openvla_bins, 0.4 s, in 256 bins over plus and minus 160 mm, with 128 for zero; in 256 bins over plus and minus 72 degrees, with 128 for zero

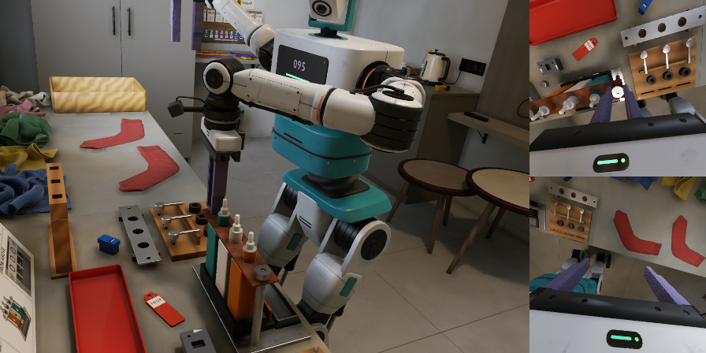R -217 -371 1213, -10 91 40, -54 -39 75, 128. L -101 56 896, -11 91 39, -33 -41 85, 25. Base. Camera 1362, 10 -91 -40

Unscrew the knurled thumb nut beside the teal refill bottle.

128 128 128 128 128 128 255 128 128 128 138 50 94 0 128 128 128
